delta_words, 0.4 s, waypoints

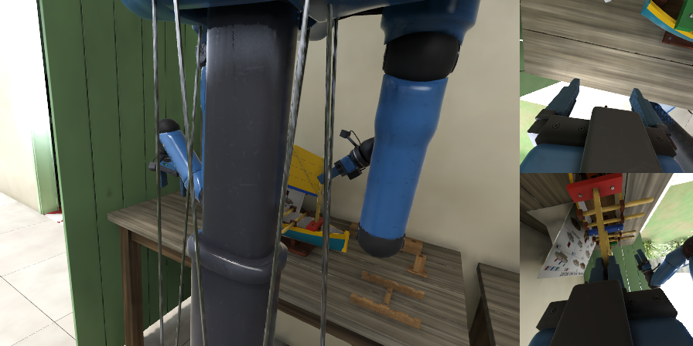R 227 257 939, -65 65 39, -52 0 -86, 11. L -283 356 1025, 2 96 26, 86 11 -50, 94. Base. Camera 529, 2 26 96, 100 -7 0

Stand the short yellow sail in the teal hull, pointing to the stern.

R down 24 tipaway 0 close 11 L right 0 tipaway 0 B500500500
